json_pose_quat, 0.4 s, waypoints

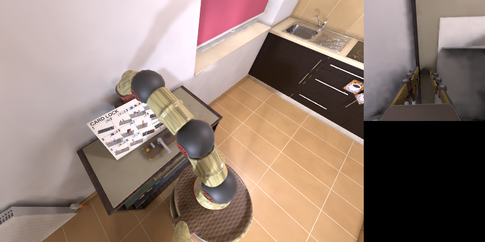R 740 176 59, 10 2 -99, -97 -22 -10, 33. Base. Camera 41 160 905, 47 -27 -84, -49 -87 0
{"arm": {"position": [0.740, 0.176, 0.059], "rotation": [0.039, -0.779, 0.625, -0.033], "gripper": 0.033}, "base": [0.000, 0.000, 0.000]}

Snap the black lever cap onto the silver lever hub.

{"arm": {"position": [0.740, 0.178, 0.035]}}
